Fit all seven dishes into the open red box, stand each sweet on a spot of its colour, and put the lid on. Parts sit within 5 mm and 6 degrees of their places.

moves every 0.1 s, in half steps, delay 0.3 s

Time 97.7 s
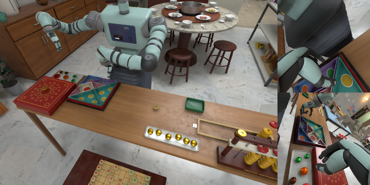C544 R365625486500600501554500416012t513527604i518552605m503552605e360621564 L454659450496595468494468406033t513492605i513429605m505463562e515608415

L577498428506434501500t500501500i500501500m501500500
L577498426506434501500t500496500i500505500m500500499
L577498426504436503500t500502500i500499500m500500501
L577498426504436503500
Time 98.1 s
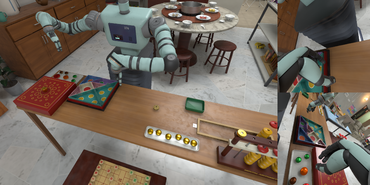C544 R365625487500600501554500416012t513527604i518552605m503552605e361621564 L471659434510596475540473413025t513487605i513435605m505463562e542607413

L575496427503436505500
L577496426503436505500
L577498426501434504500i500499500
L577498426501434504500
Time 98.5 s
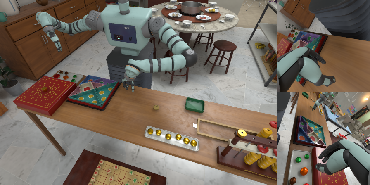C544 R365625486500600501554500416012t513527604i518552605m503552605e361621564 L488659418518597486578478442026t513488605i513435605m505463562e566604420

L579498426501436506500
L579498428499436506500
L577498428499434506500
L577498428497434506500
